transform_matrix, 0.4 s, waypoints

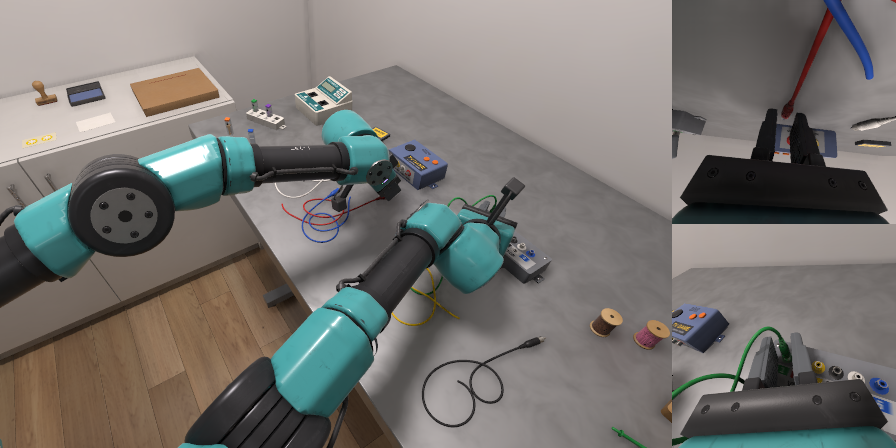R 1025 -30 58, 91 32 -27, 33 -94 0, 20. L 955 176 26, 53 -11 -84, 19 98 0, 19. Camera 466 -251 567, 44 55 -72, 78 -63 0
right matrix: 0.254 0.329 0.909 1.025 0.088 -0.944 0.317 -0.030 0.963 0.000 -0.269 0.058; gripper: 0.020
left matrix: -0.824 0.190 0.534 0.955 0.157 0.982 -0.106 0.176 -0.545 -0.003 -0.839 0.026; gripper: 0.019

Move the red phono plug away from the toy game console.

right matrix: 0.255 0.329 0.909 1.025 0.087 -0.944 0.317 -0.030 0.963 -0.002 -0.269 0.058
left matrix: -0.824 0.190 0.534 0.955 0.157 0.982 -0.106 0.176 -0.544 -0.003 -0.839 0.019
